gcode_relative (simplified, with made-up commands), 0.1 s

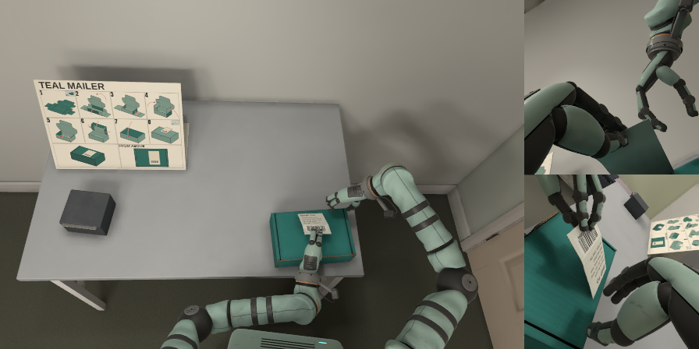R 560 -296 918, 0 1 -100, 21 98 1, 35, tips 13 15 105, 18 63 105, 3 63 105. L 488 -211 925, 84 -39 -37, -43 -7 -90, 0, tips 13 -33 104, 18 -41 105, 3 -43 105. Base. Camera 137 74 1974, 46 -13 -88, -14 -99 7

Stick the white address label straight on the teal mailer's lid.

T2 G91 G1 X-3.6 Y0.1 Z-7.1
